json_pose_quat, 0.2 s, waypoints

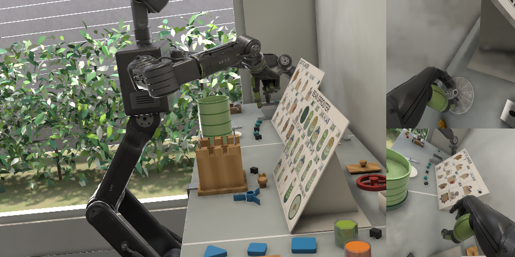R 432 -272 213, 0 1 -100, 51 86 0, 29, tips 15 16 124, 15 78 125, 6 43 74, -10 40 66, -21 39 60. L 661 347 34, -1 0 -100, -87 50 1, 32, tips 15 -24 124, 24 -71 125, 7 -71 125, -10 -40 66, -21 -39 60. Base. Camera 341 -1899 583, -9 96 -26, 99 6 -13
{"right": {"position": [0.432, -0.272, 0.213], "rotation": [0.002, -0.263, -0.965, -0.002], "gripper": 0.029, "thumb": [0.015, 0.016, 0.124], "index": [0.015, 0.078, 0.125], "middle": [0.006, 0.043, 0.074], "ring": [-0.010, 0.040, 0.066], "little": [-0.021, 0.039, 0.060]}, "left": {"position": [0.661, 0.347, 0.034], "rotation": [0.005, 0.501, -0.866, -0.001], "gripper": 0.032, "thumb": [0.015, -0.024, 0.124], "index": [0.024, -0.071, 0.125], "middle": [0.007, -0.071, 0.125], "ring": [-0.010, -0.040, 0.066], "little": [-0.021, -0.039, 0.060]}, "base": [0.000, 0.000, 0.000]}

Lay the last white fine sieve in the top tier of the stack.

{"right": {"rotation": [0.003, -0.263, -0.965, -0.002], "gripper": 0.030, "ring": [-0.010, 0.040, 0.065], "little": [-0.021, 0.039, 0.059]}, "left": {"position": [0.661, 0.347, 0.025], "rotation": [0.004, 0.500, -0.866, -0.001], "gripper": 0.034, "thumb": [0.015, -0.023, 0.124], "index": [0.024, -0.072, 0.125], "middle": [0.006, -0.071, 0.126], "little": [-0.021, -0.039, 0.059]}}
